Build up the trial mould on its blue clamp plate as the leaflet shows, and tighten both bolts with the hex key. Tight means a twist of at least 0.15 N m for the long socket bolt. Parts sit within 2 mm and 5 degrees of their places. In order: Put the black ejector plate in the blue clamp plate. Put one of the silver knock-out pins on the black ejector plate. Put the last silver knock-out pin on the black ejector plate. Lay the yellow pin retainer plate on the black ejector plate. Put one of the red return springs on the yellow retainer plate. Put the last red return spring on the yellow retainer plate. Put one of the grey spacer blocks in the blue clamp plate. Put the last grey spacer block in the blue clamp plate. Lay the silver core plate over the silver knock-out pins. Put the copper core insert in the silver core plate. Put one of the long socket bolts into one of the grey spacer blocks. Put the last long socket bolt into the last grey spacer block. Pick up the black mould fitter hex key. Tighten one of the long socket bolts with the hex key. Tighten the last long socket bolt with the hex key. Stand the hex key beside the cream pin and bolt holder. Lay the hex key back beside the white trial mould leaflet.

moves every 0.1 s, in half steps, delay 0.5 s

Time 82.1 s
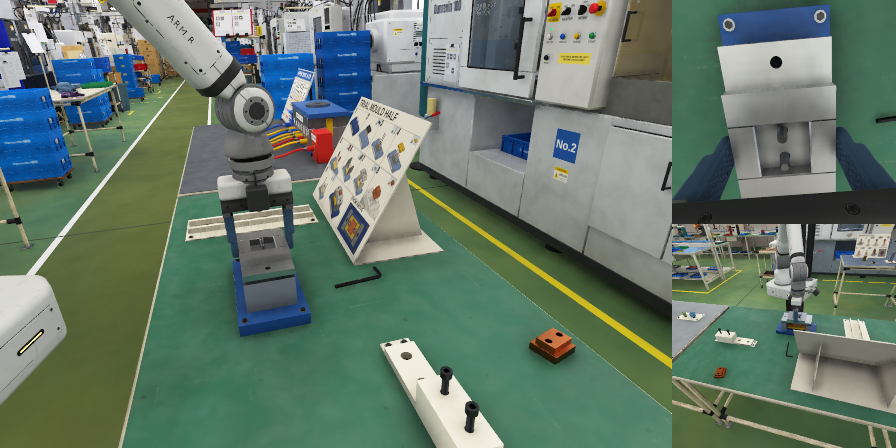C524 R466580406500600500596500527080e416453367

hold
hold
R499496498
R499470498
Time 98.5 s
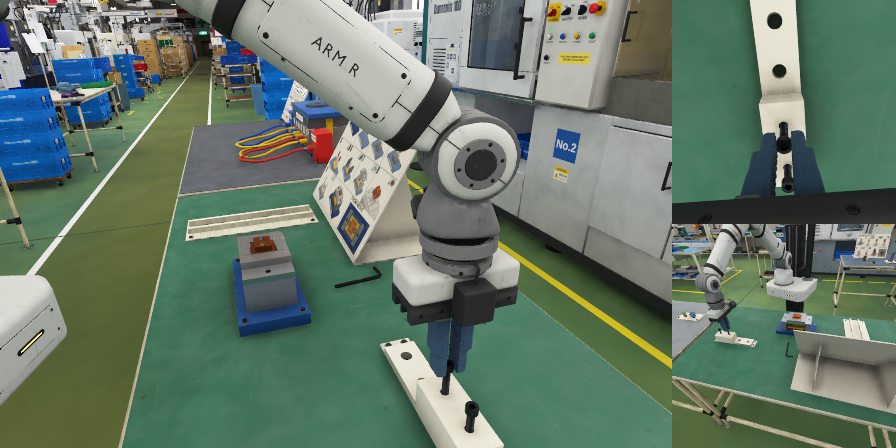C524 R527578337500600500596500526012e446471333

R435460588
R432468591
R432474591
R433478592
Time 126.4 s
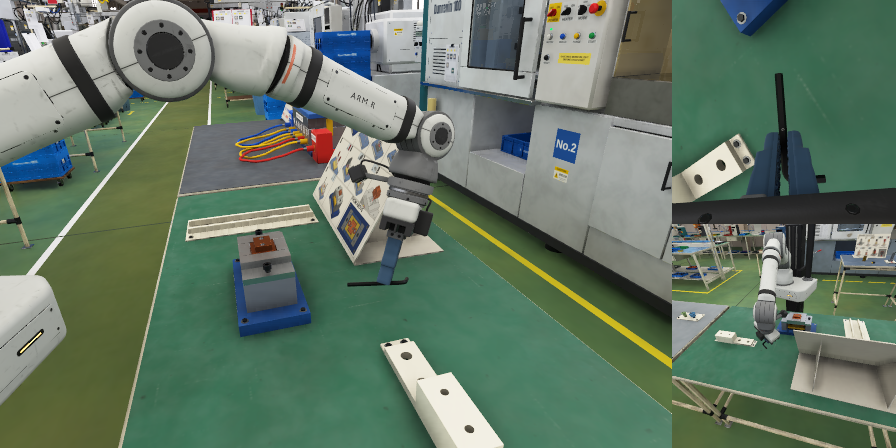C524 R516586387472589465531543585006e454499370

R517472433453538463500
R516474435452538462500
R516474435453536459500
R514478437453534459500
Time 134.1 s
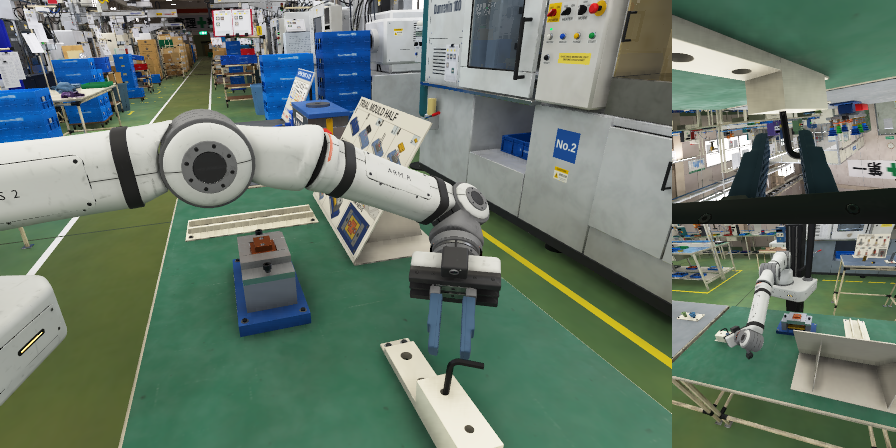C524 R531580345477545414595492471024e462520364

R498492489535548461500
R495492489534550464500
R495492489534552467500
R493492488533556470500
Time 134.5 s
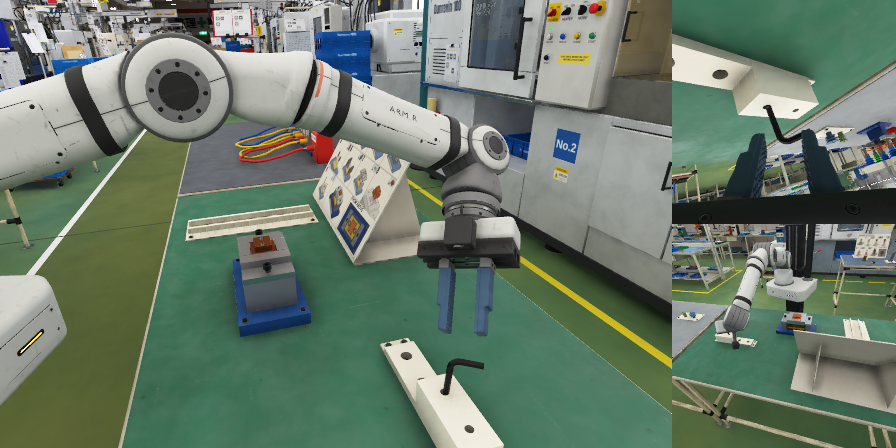C524 R533576344480572434580473446030e460501356

R491494489531558474500
R490494488529558475500
R485496488527558478500
R485496488526558481500
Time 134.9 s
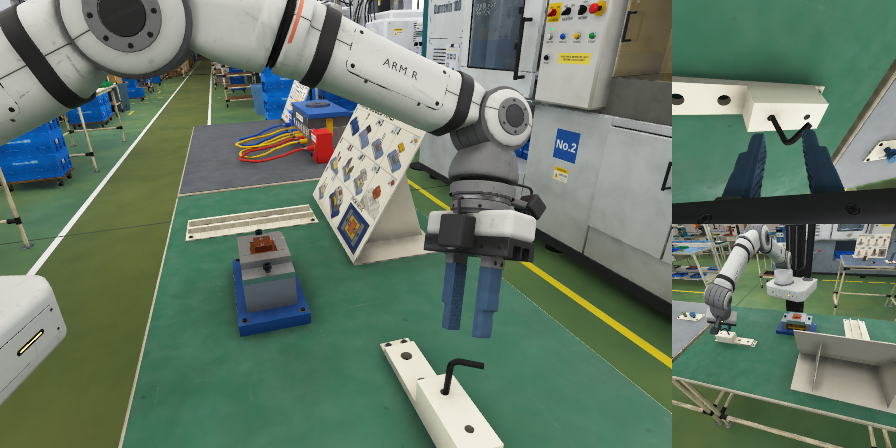C524 R533574342484590460549472417030e456487347

R486498490522550486500
R487502491516538492500
R490506495510524496500
hold
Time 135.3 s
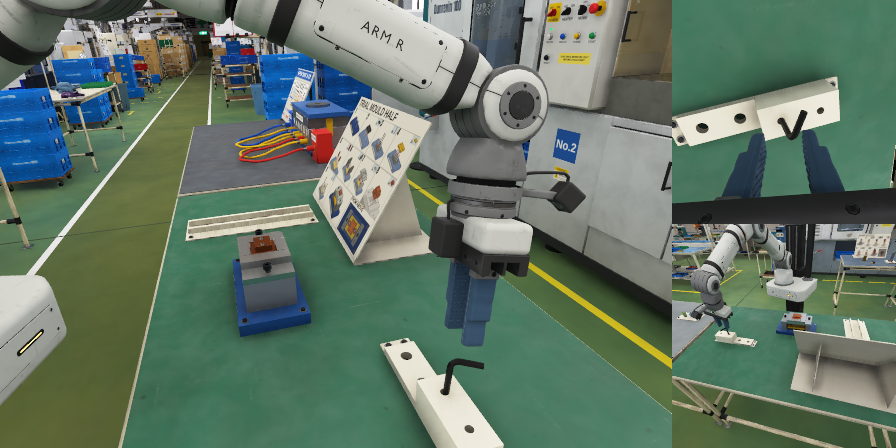C524 R531573340490598485507485401030e451477338

hold
hold
R503512498500498504500
R504526495503498508500
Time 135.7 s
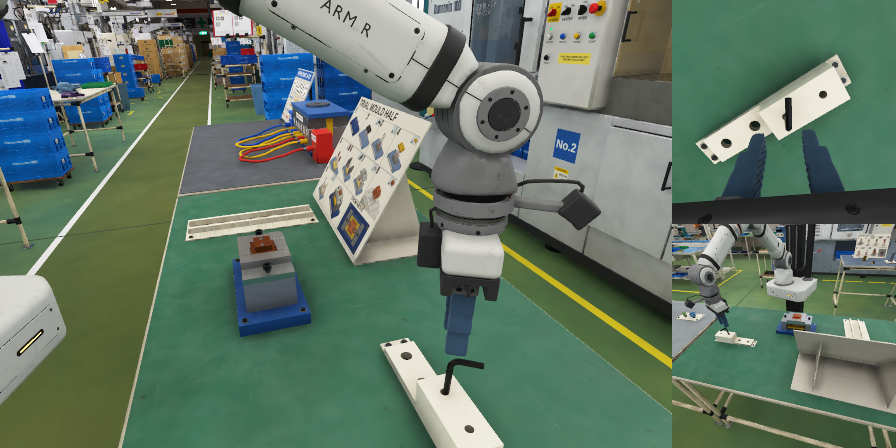C524 R528573338496600500474499403030e447472333

R502542496502498506500
R499546498
R496544500
R497536499
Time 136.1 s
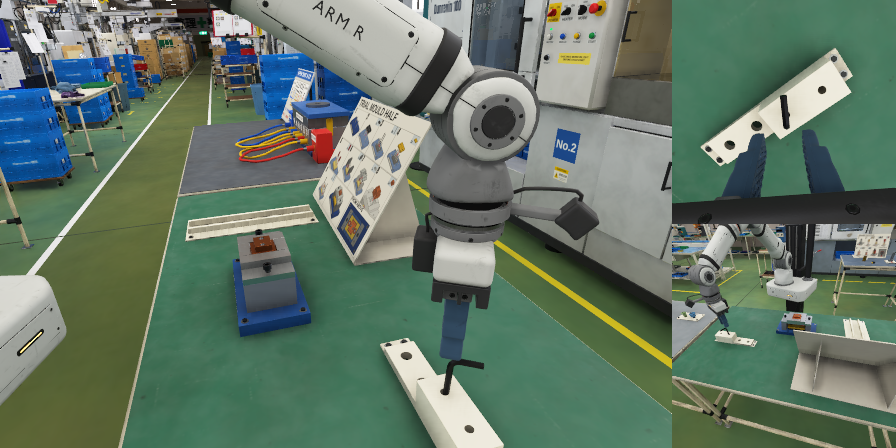C524 R528574337496600501472500404030e448472333

R498522501
hold
R498500501
hold
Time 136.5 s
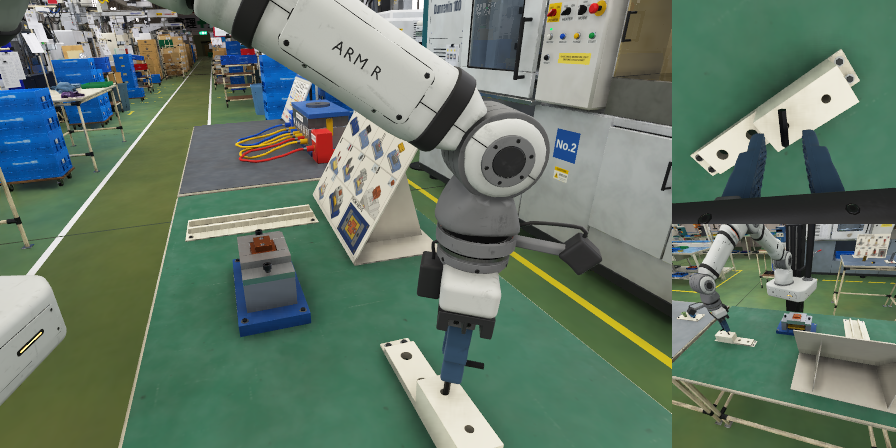C524 R528583337493600502473500404030e451477333

R499500498500500500470
hold
R500498500
hold
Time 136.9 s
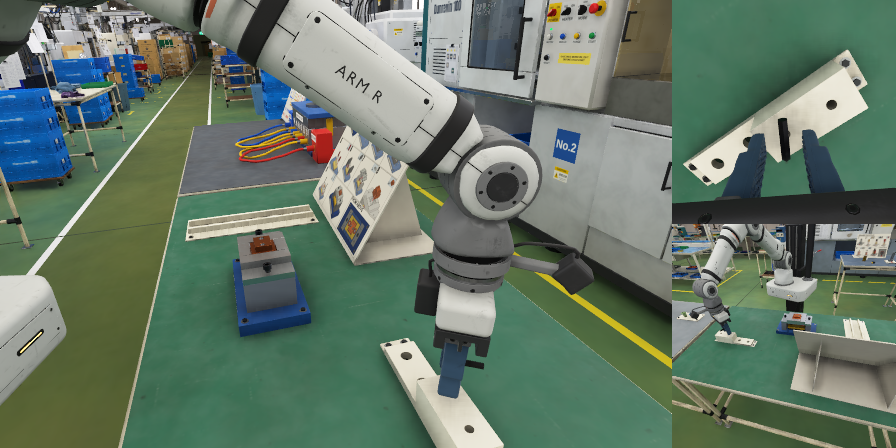C524 R528586337493600502473500404030e452478333

hold
hold
hold
hold
R500476500
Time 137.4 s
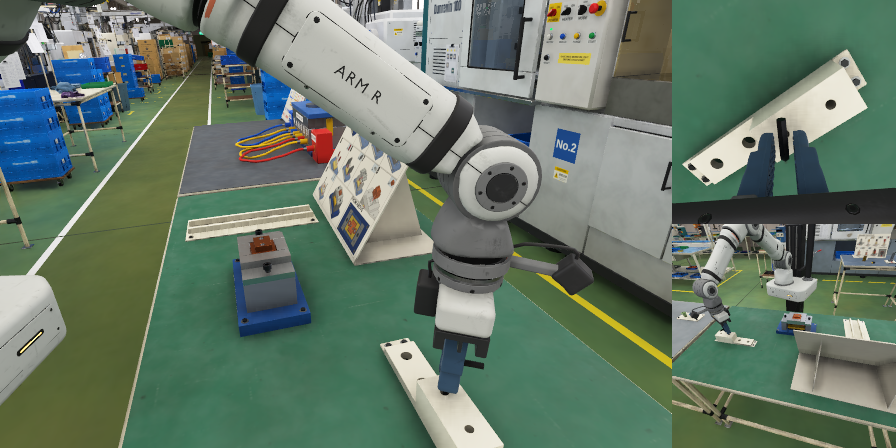C524 R528585337493600502473500404006e452478333

R500452500
R500432500
R496434500501498502500
R489438509500486500500
R477446519500472500500
R464458530499452498500
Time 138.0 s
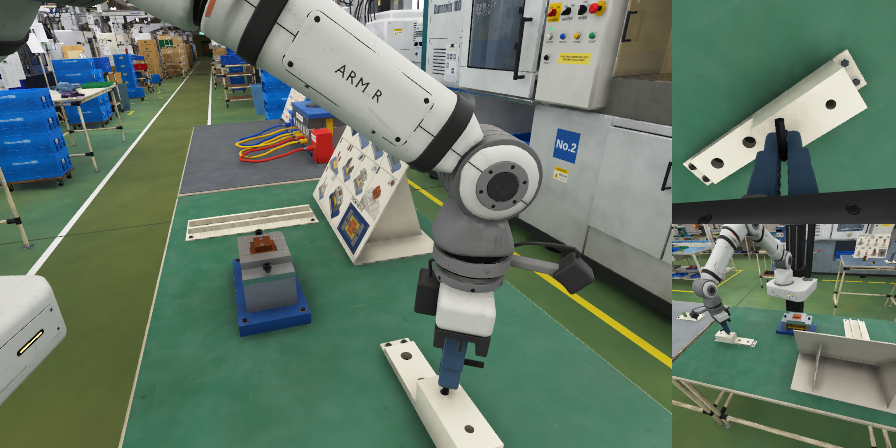C524 R528583337493600502473500404006e451476333

R457470537500438500500
R454478539500430500500
R455482541500430500500
R454484539499428498500
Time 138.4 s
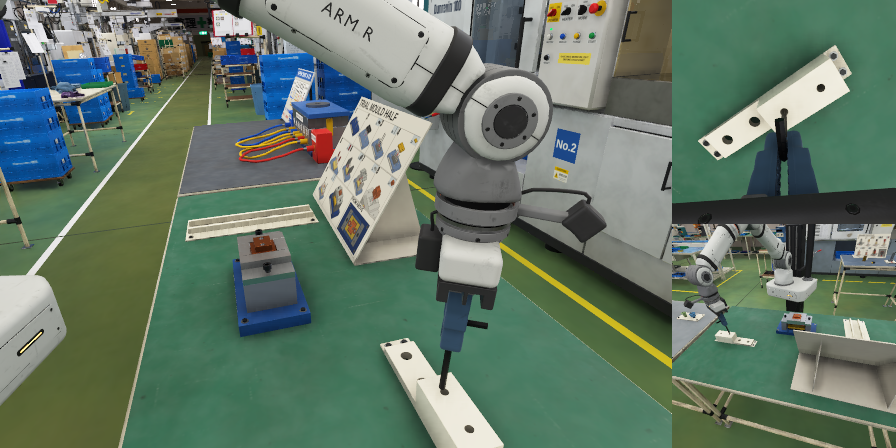C524 R527570338493600502479500402006e446470334

R455486538499428498500
R455486538500428500500
R456486539502430499500
R456488539502430499500
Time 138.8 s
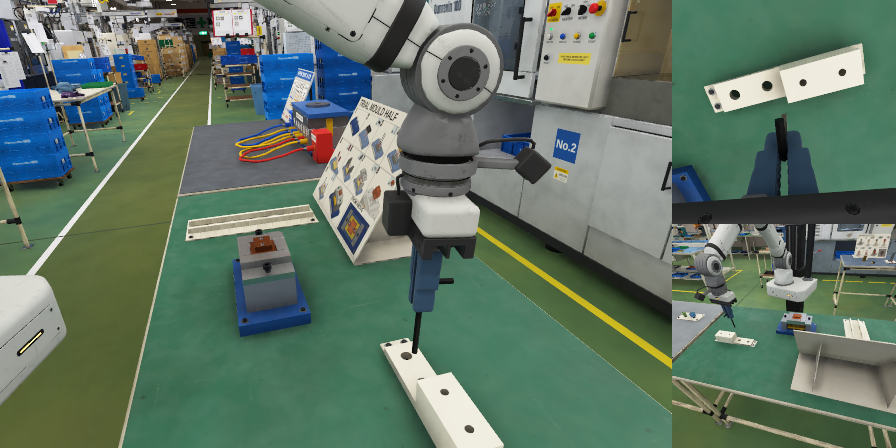C524 R518564345494600499522500402006e438462338

R456488539502428499500
R456490539500428500500
R456490539501428502500
R456490539501428502500
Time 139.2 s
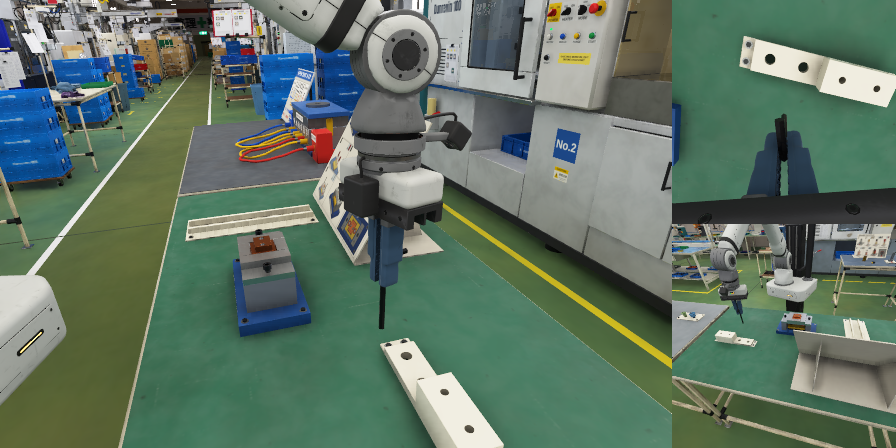C524 R509562353496600496566500425006e430456341

R455490538503428501500
R455492541502430499500
R455492541502430499500
R455494541501428502500
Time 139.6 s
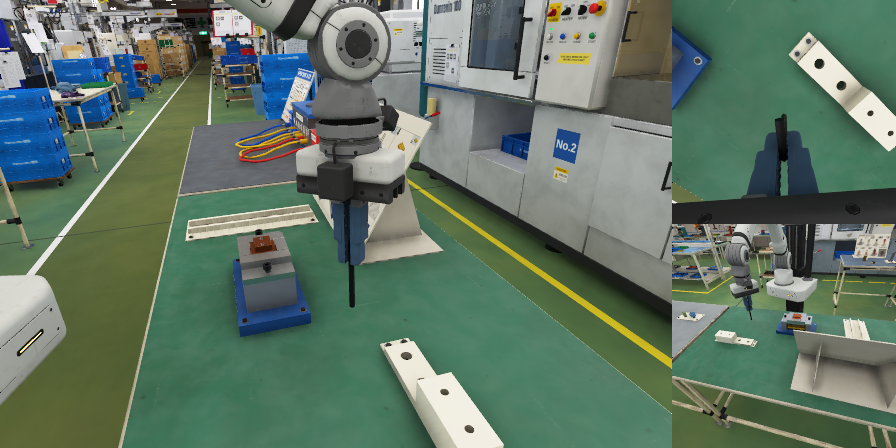C524 R501559361499600496594499465006e423451344

R456494539501428502500
R456494539501428502500
R454496539501428502500
R454498539501430502500
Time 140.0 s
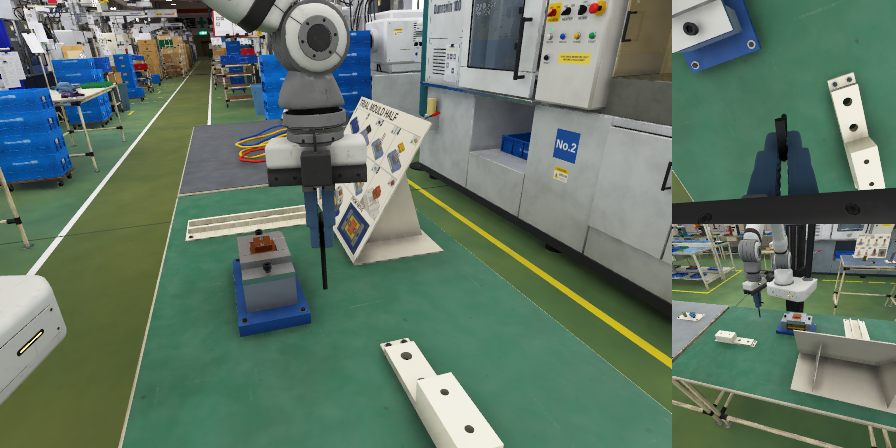C524 R492558369501600497599500514006e416447346

R455500541501430502500
R455502541501432502500
R457506537501438502500
R468512528501454502500
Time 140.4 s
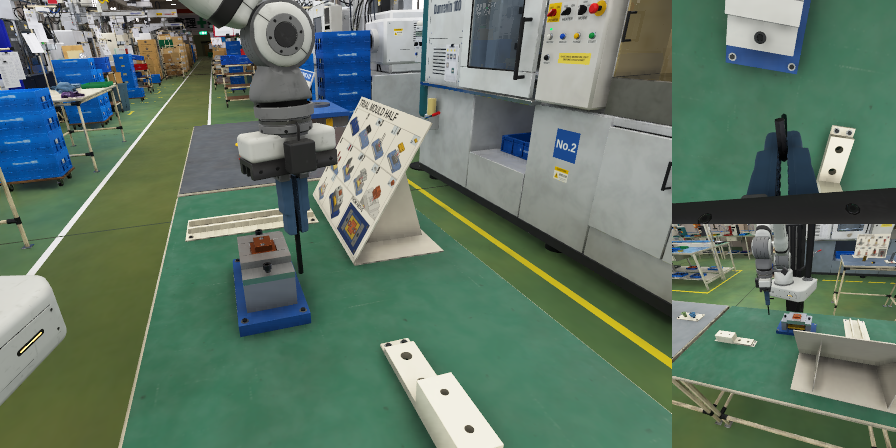C524 R481557378501600499576500566006e410445348

R478518518501472502500
R490516511501488502500
hold
hold
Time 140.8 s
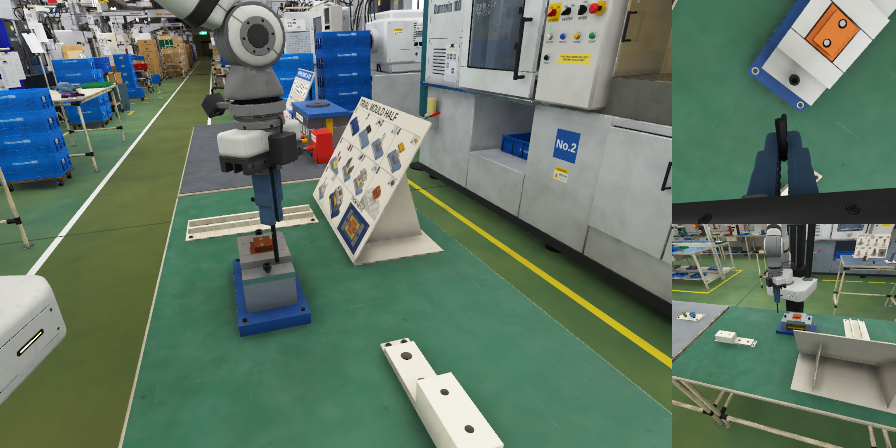C524 R473557385501600499542500591006e406443350

R499498498500500500500
hold
R501500502
R502502506
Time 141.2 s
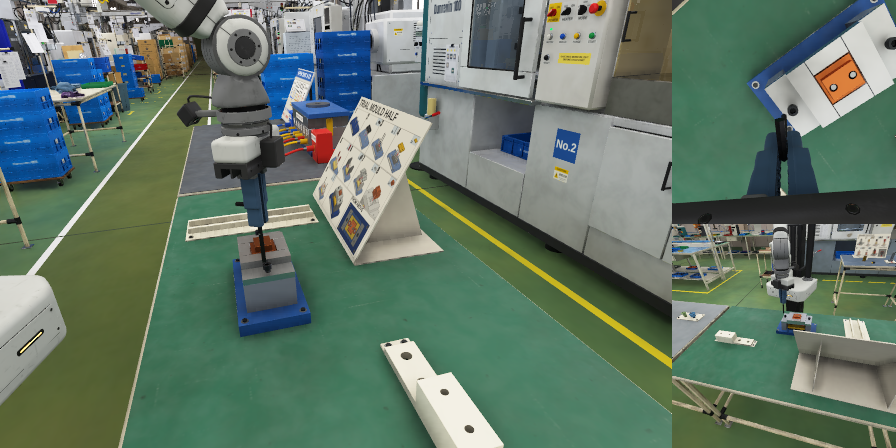C524 R470560388500600500526500597006e406443351

R504504510
R502506511
R504506510
R502508506
R502510503
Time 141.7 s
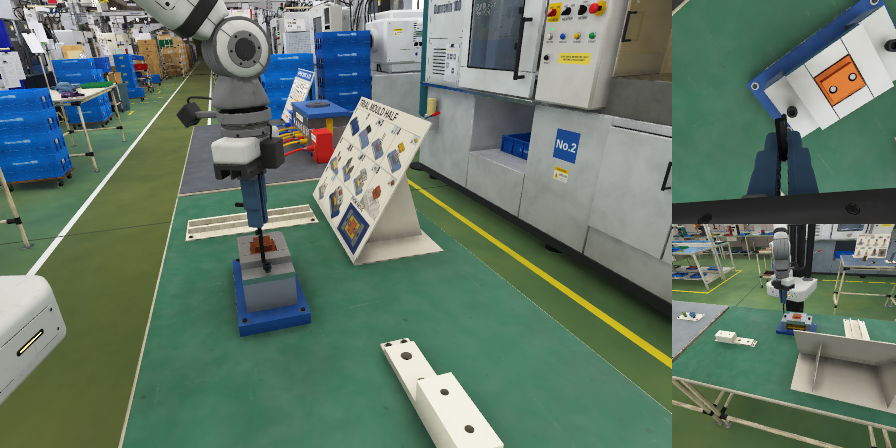C524 R470560388500600500525500597006e406443352

R500512500
R500510500
R500498500
hold
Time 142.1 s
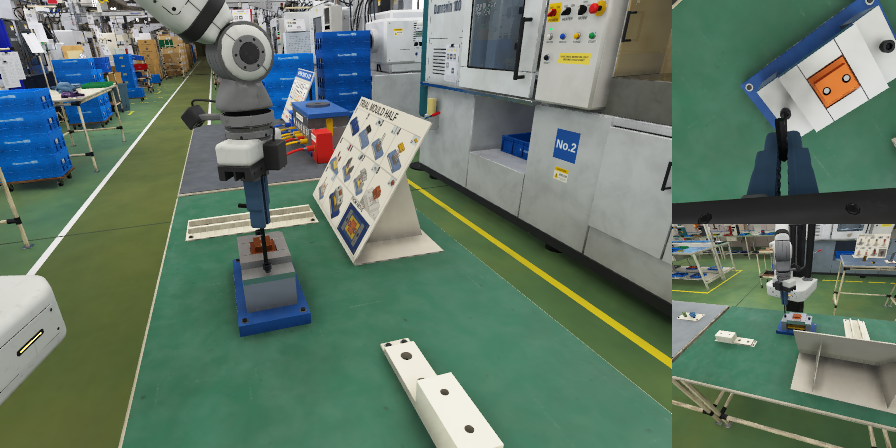C524 R470561390500600500525500597006e407444353

hold
hold
hold
hold
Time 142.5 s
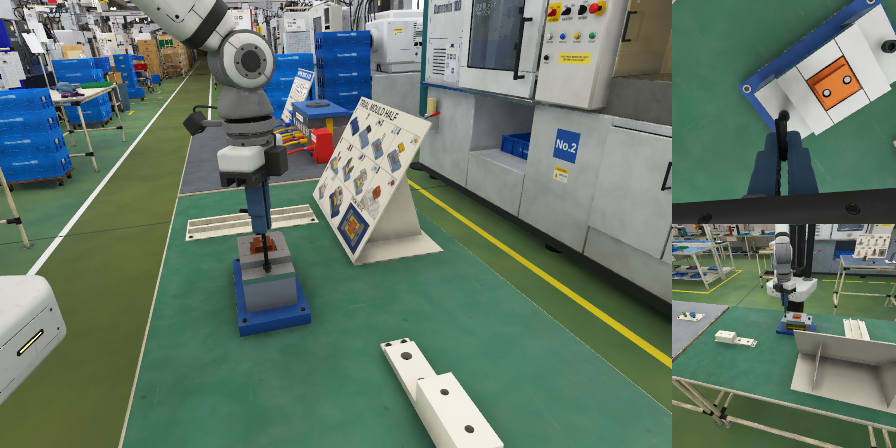C524 R470563390500600500526500597006e408445353

R502500499
R504502500
R503502501
R499502503
R497500502
R496498498
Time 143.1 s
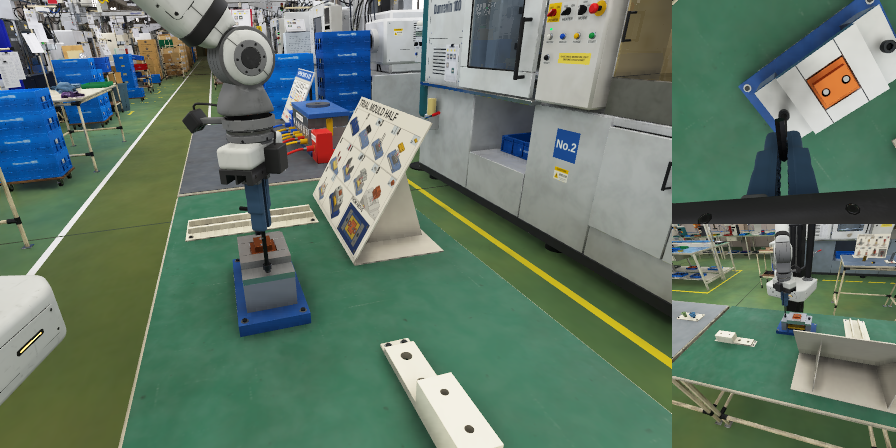C524 R470562390500600500525500597006e408445353

R498498497
R501500494
R503500498
R504500500
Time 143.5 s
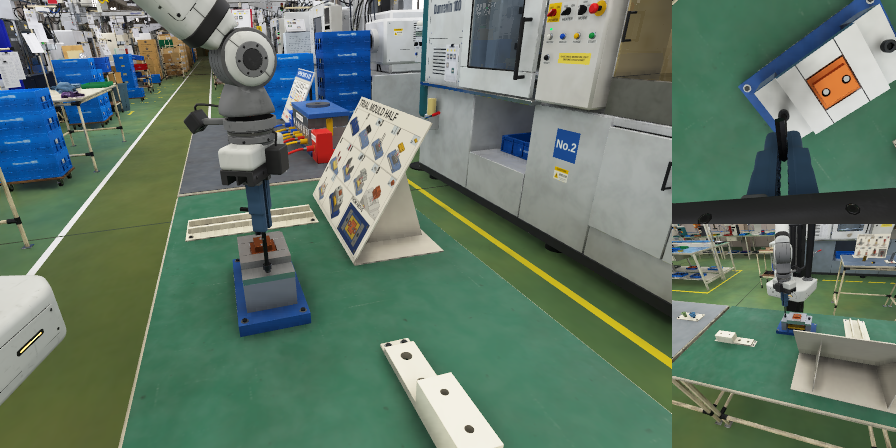C524 R470563390500600500526500597006e408445354

R503502501
R500504500
hold
hold
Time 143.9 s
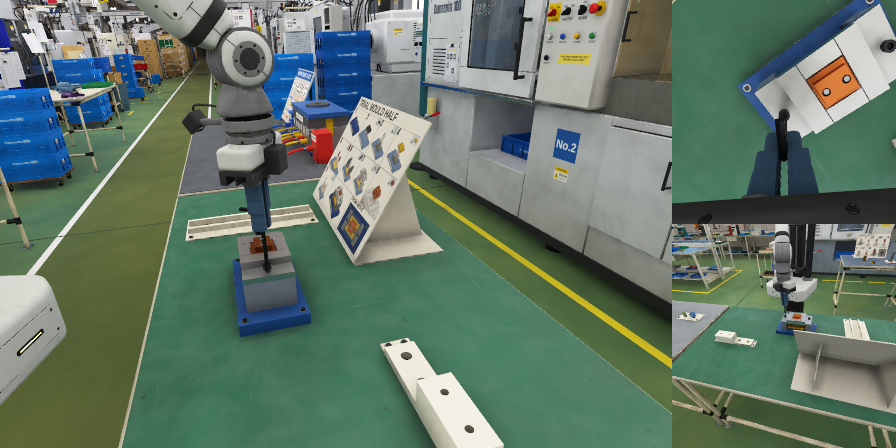C524 R470562390500600501526499597006e408445353

hold
R500500500500548500500
R500500500500596500500
R500500500500622500500
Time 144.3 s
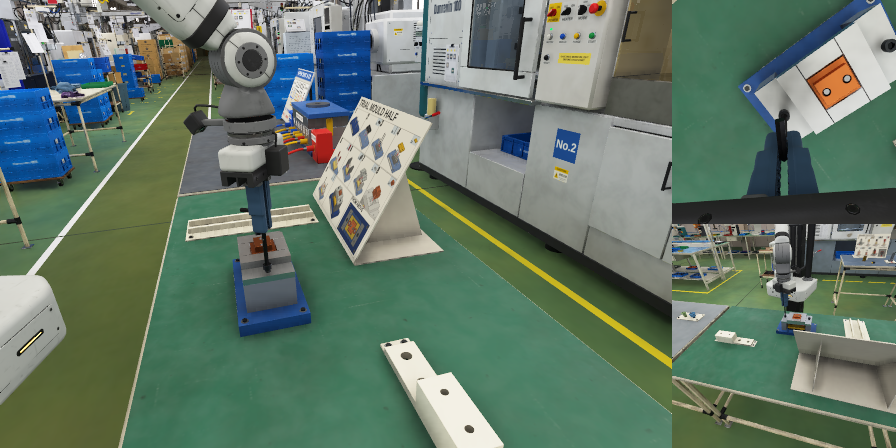C524 R470563390500600500526500597006e408445353

R500500500500622500500
R500500500502624499500
R500500500502624499500
R500500500500624500500
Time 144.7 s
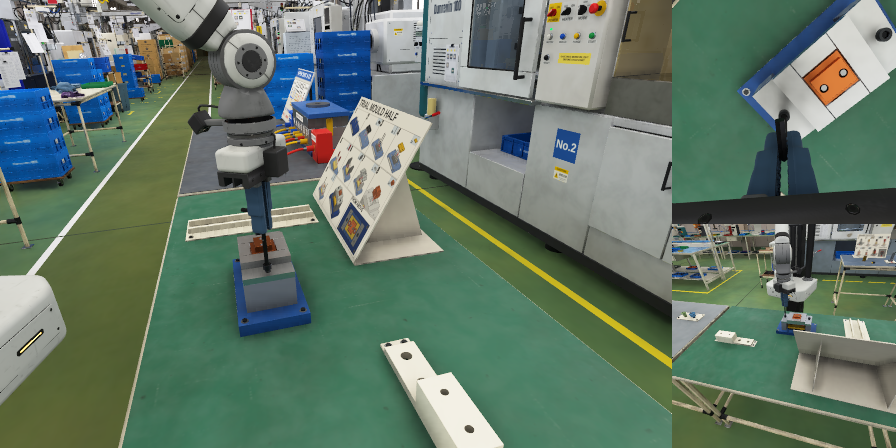C524 R470563390500600500554500584006e408445353

R500500500500624500500
R500500500500624500500
R500500500502624499500
R500500500502624499500
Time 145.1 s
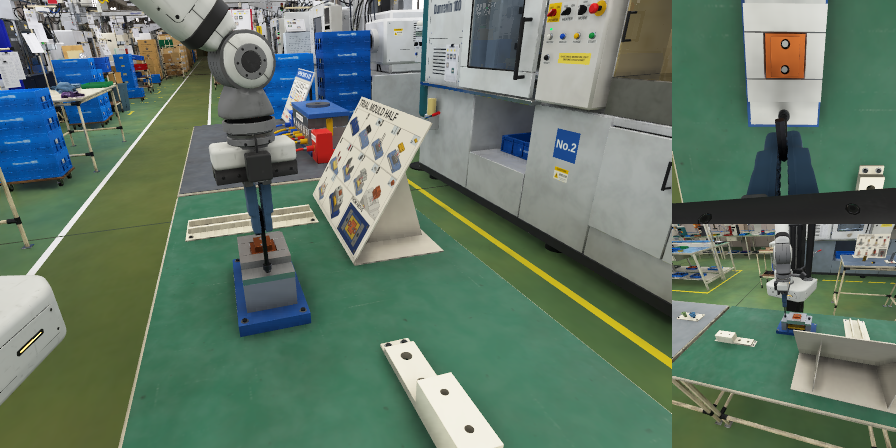C524 R470563390500600500599500515006e408445353

R500500500502624499500
R500500500500624500500
R500500500500626500500
R500500500502626499500
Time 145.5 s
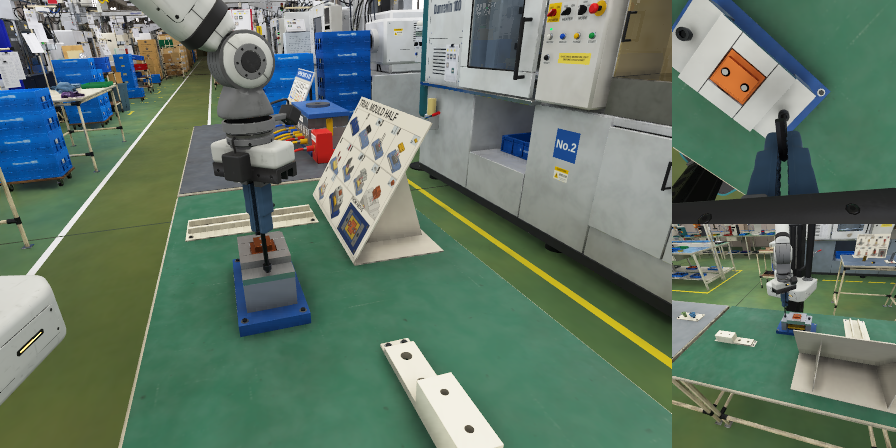C524 R470563390500600500576500435006e408445354

R500500500502624499500
R500500500502624499500
R500500500500624500500
R500500500500624500500
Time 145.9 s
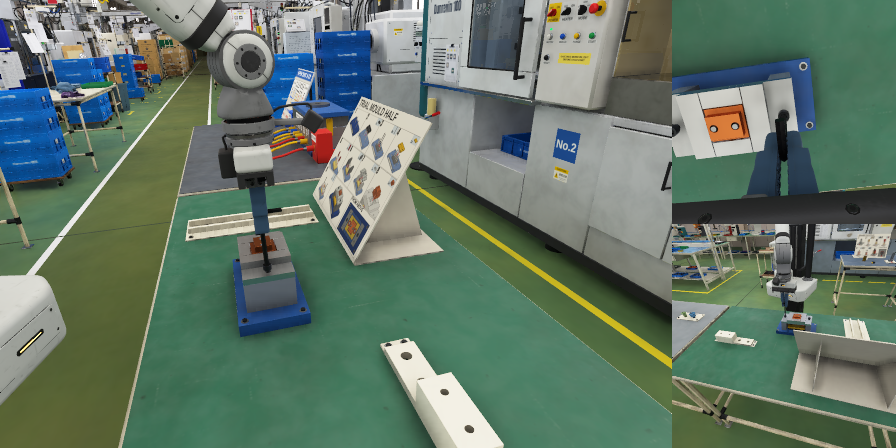C524 R470563390500600500500500400006e408445354

R502500499500624500500
R502500499502624499500
R502500499502624499500
R500500500500624500500
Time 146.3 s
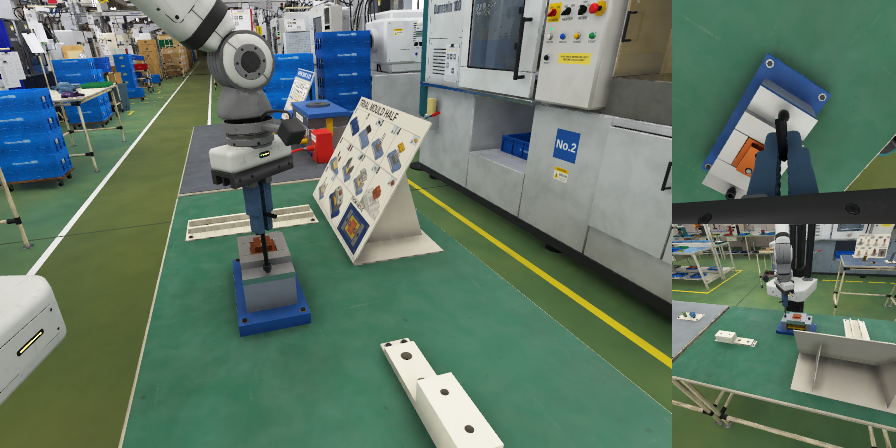C524 R470563390500600500424500435006e408445354

R500500500500616500500
R500498500500576500500
R499498498500532500500
R500498500500506500500
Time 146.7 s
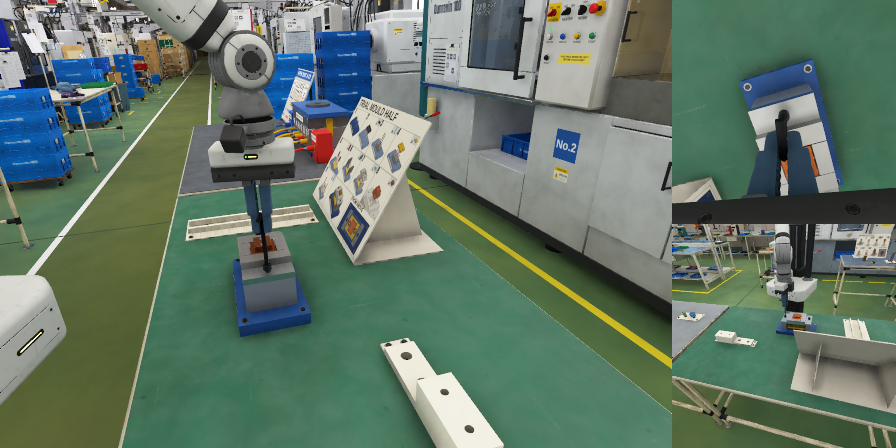C524 R470563390500600500401500515006e408445354

hold
hold
R500494500500490500500
R500488500500476500500
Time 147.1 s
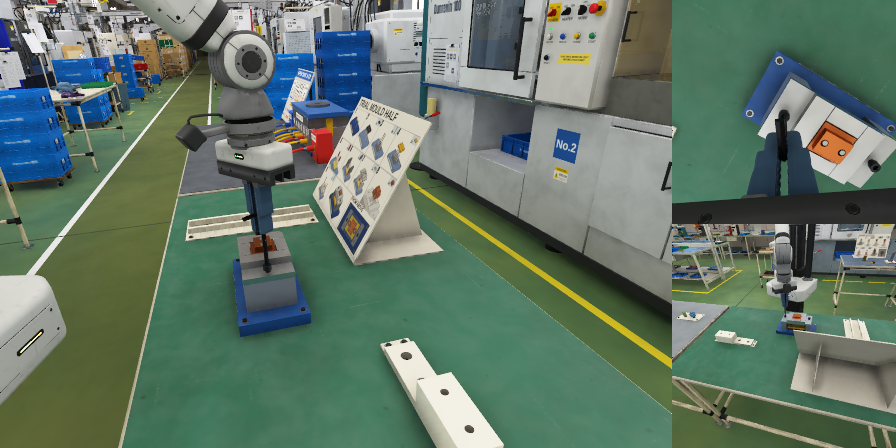C524 R470563390500600500424500565006e408445354

R500488500500438500500
R500494500500400500500
R500500500500380500500
R498500501500376500500
R498500501499376498500
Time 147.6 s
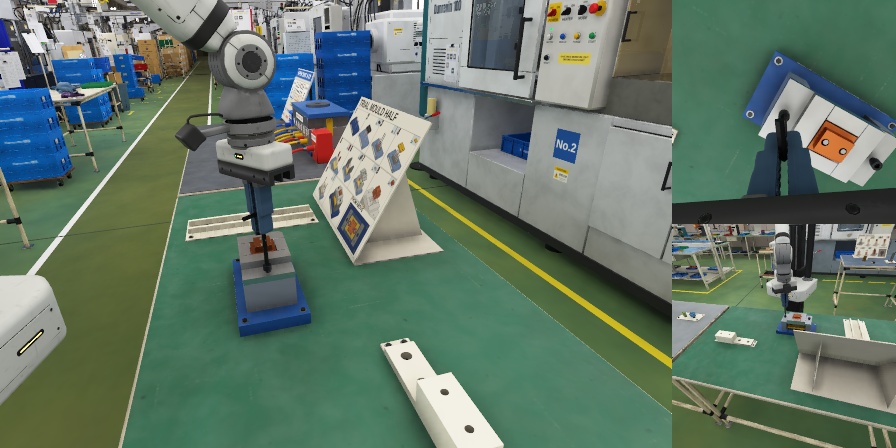C524 R470563390500600500421500562006e408445353

R498500501497374499500
R500500500498374501500
R499500498498374501500
R499498498500374500500
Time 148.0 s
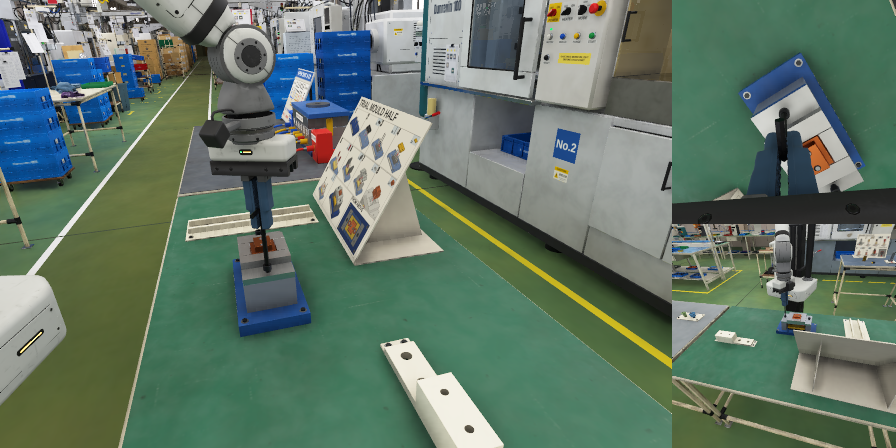C524 R470562390500600500400500499006e408445353

R499498498500374500500
R500500500500374500500
R500500500498374501500
R500500500497374499500
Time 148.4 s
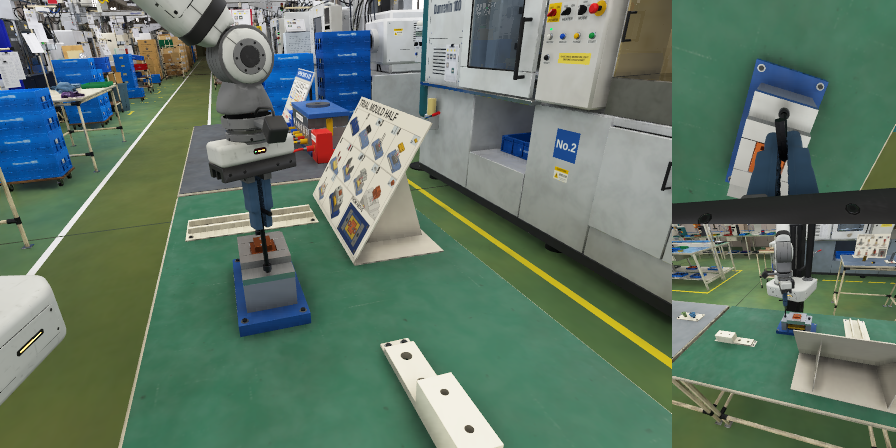C524 R470562391500600500436500423006e408445353

R500498500499374498500
R500500500500374500500
R502500499498374501500
R500500500498374501500
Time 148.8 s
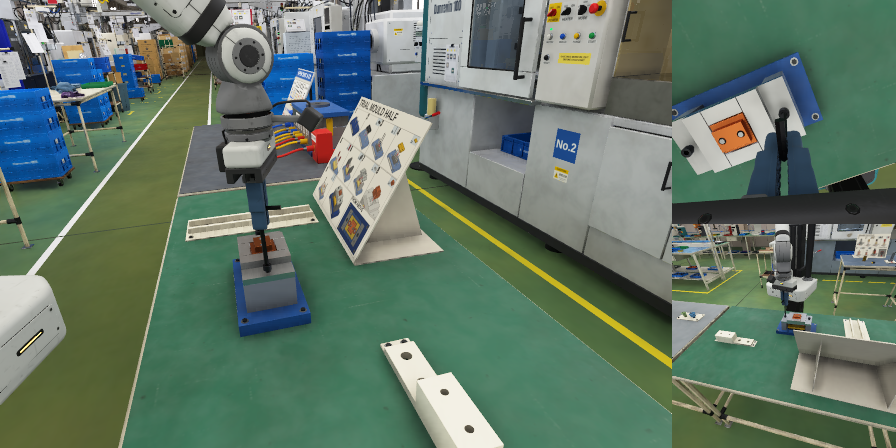C524 R470562390500600500518500402006e408444353

R500500500500374500500
R500498500500374500500
R502498499499374498500
R500498500499374498500
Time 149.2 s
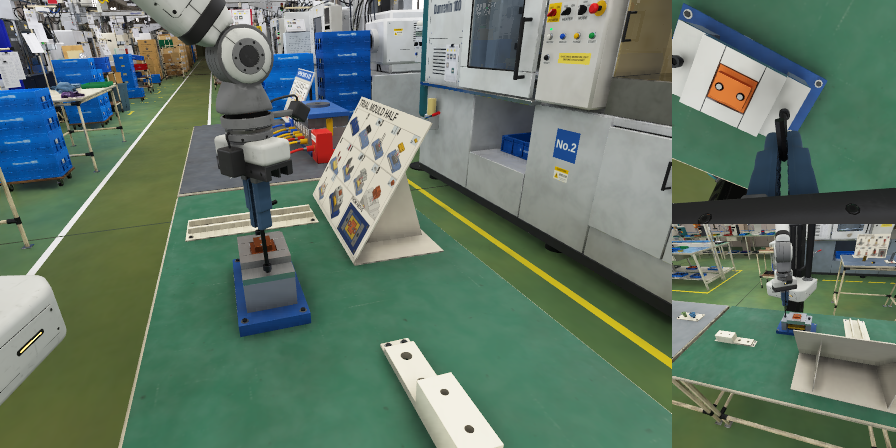C524 R470562390500600500587500451006e408445353

R500500500500374500500
R500500500500376500500
R500500500500384500500
R500500500500422500500
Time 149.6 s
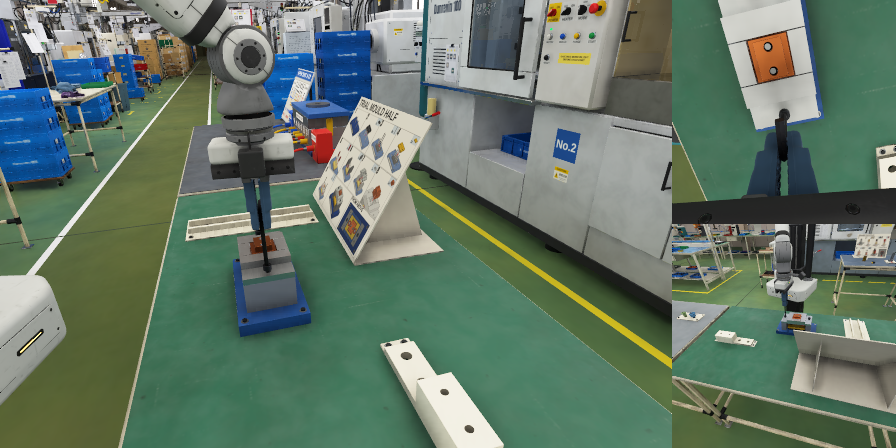C524 R470562390500600500594500535006e408445353

R500502500
R500506500500494500500
R500508500
R500506500
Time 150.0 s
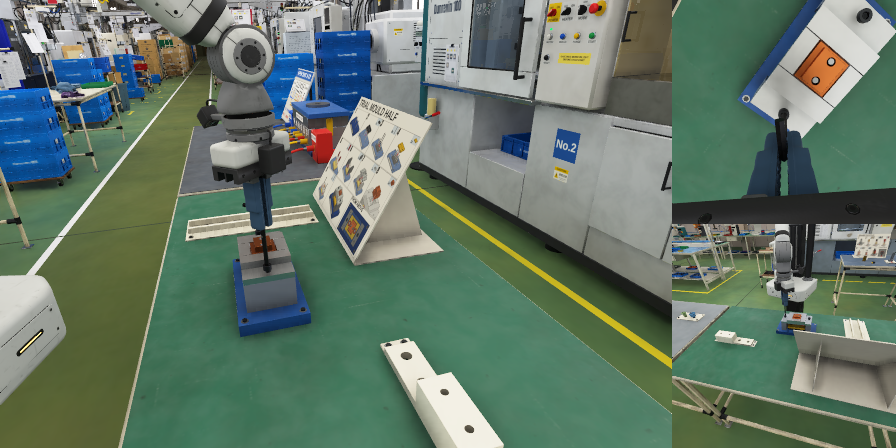C524 R470562390500600500534500594006e408444353

R500504500
hold
hold
hold
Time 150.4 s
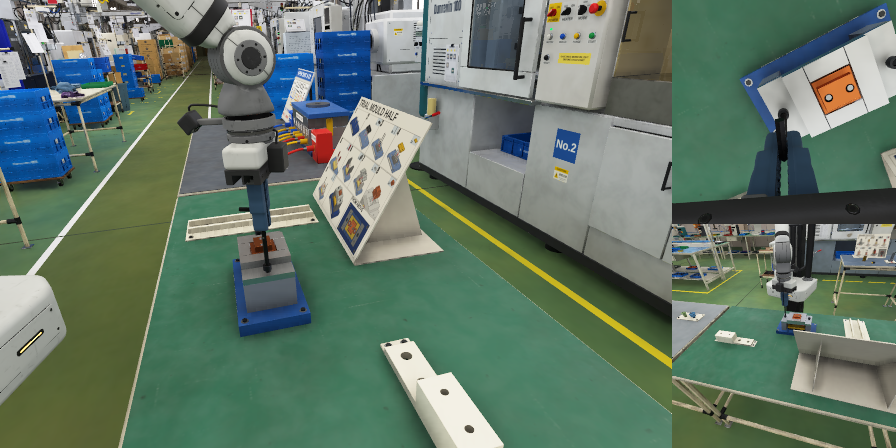C524 R470563390500600500511500599006e408445353

R500500500500548500500
R500500500500598500500
R500500500500626500500
R498500501502626499500
R498500501502628499500
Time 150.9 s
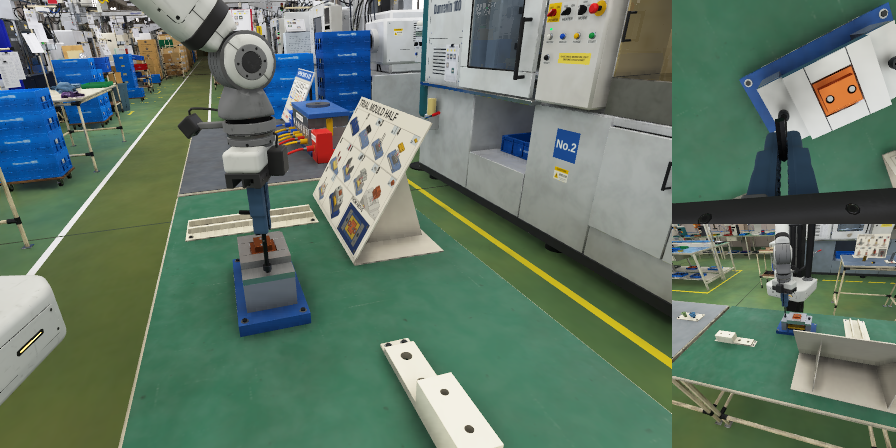C524 R470563390500600500511500599006e408445354

R498500501502628499500
R500500500503628501500
R500500500503628501500
R500500500503628501500
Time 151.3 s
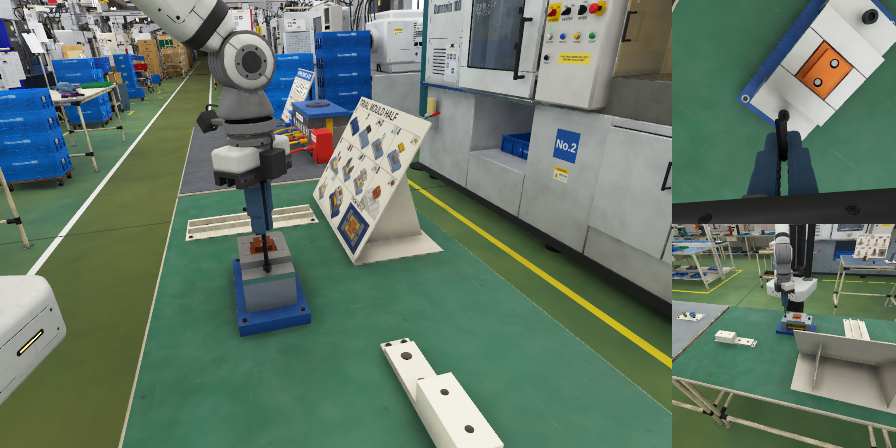C524 R470563390500600500568500573006e408445354

R498500501501628502500
R498498501501628502500
R500500500503628501500
R500500500502628499500
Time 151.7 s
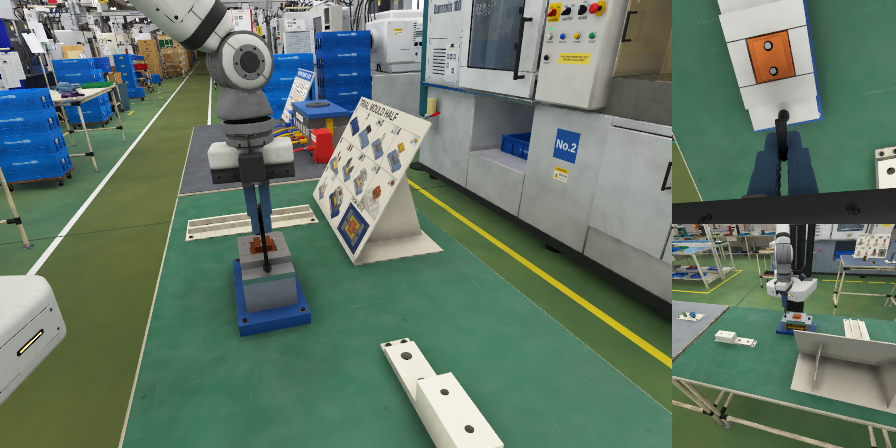C524 R470563390501600500600499493006e408445354

R500500500502628499500
R501500502501628502500
R501500502501628502500
R500500500502628499500
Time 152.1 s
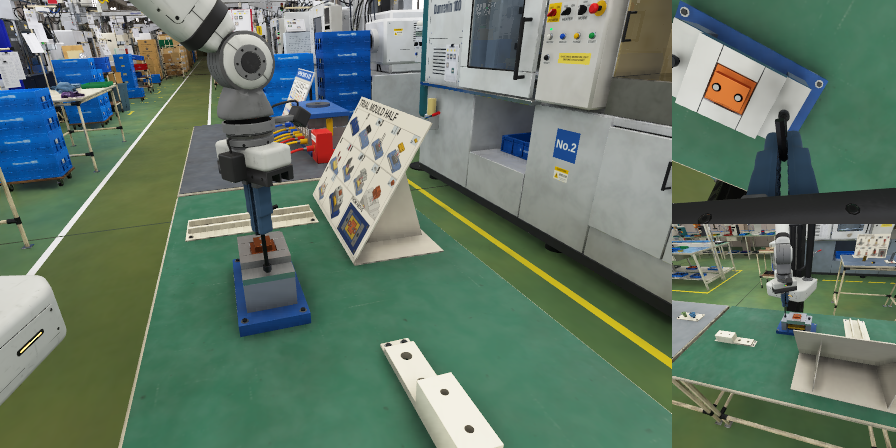C524 R470563390500600500558500418006e408445354

R500500500502628499500
R500500500502628499500
R500500500501628502500
R500500500500628500500
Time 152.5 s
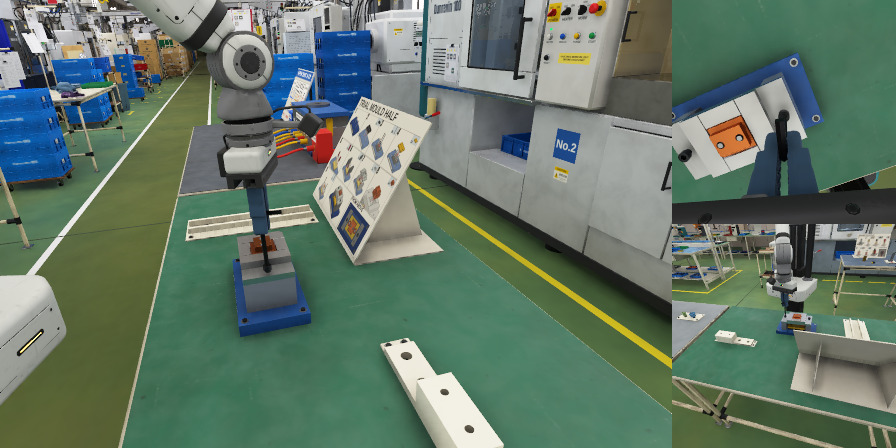C524 R470564390500600500473500404006e409445354

R500500500502628499500
R500500500502628499500
R500500500500620500500
R500498500500578500500
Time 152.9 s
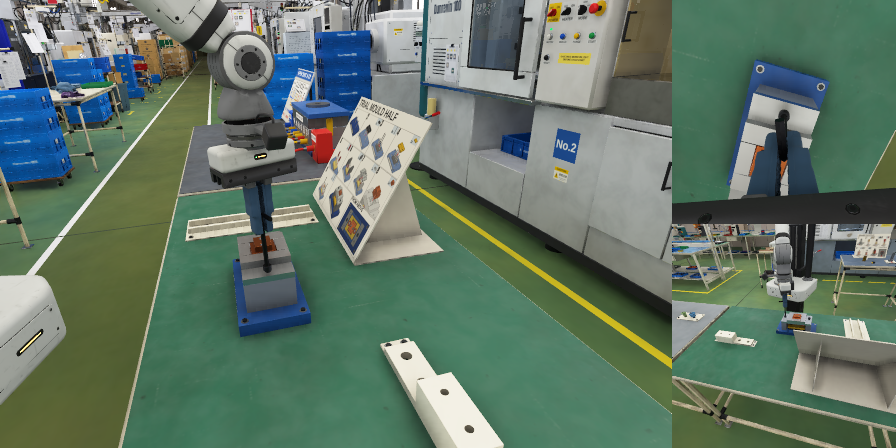C524 R470564390500600500408500460006e409445354

R500498500500532500500
hold
hold
R500494500500490500500
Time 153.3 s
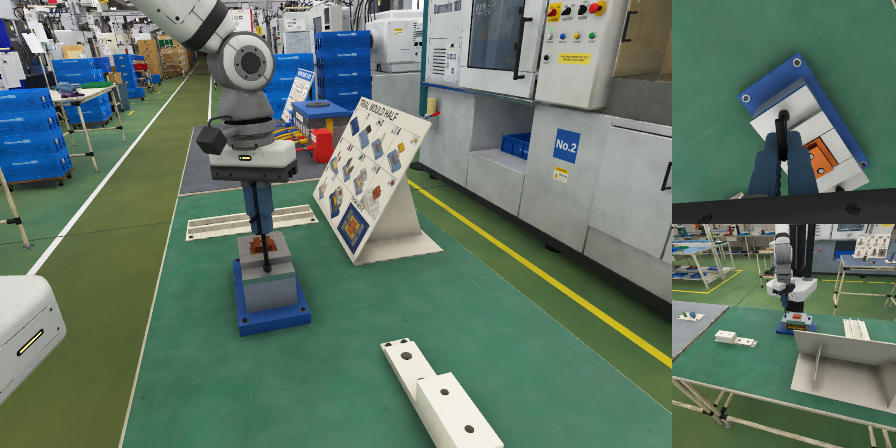C524 R470564390500600500411500545006e409445354

R500488500500476500500
R500488500500438500500
R498494501500400500500
R498500501500380500500
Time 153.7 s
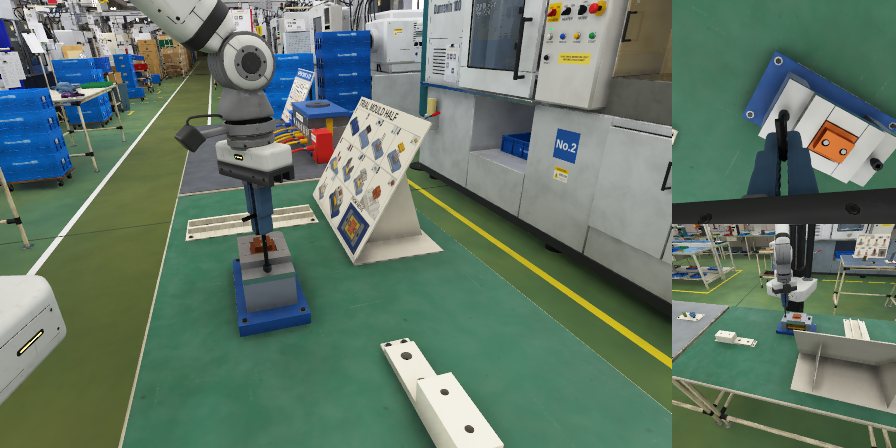C524 R470564390500600500424500565006e409445354

R500500500500376500500
R500500500498374501500
R500500500497374499500
R500500500500374500500
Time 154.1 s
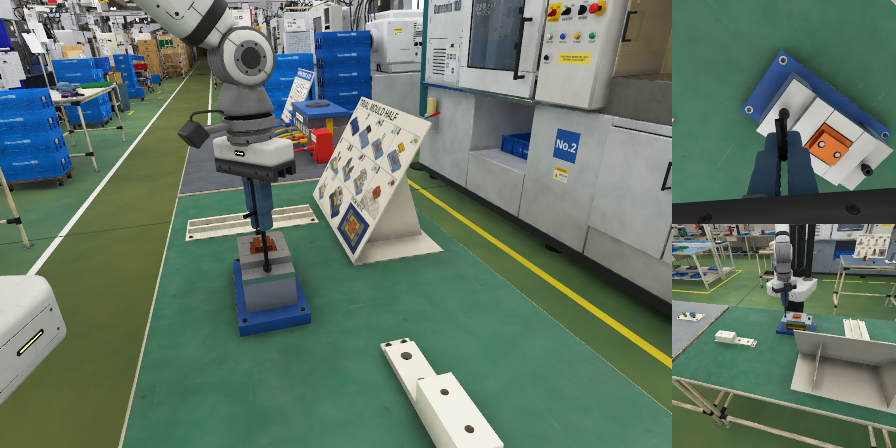C524 R470562390500600500409500541006e408445353

R500498500500374500500
R499498498500374500500
R500500500497376499500
R500500500498376501500
